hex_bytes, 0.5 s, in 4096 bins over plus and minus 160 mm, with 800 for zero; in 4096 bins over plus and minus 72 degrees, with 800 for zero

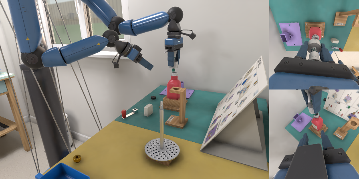R 54 205 881, 73 64 22, 29 0 -96, 46. L 186 205 908, -1 100 0, -66 -1 -75, 42. Base. Camera 434, -2 35 94, 100 6 0

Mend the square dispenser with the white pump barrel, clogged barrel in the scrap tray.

80080080080080080082986083F831800800800A74800800800
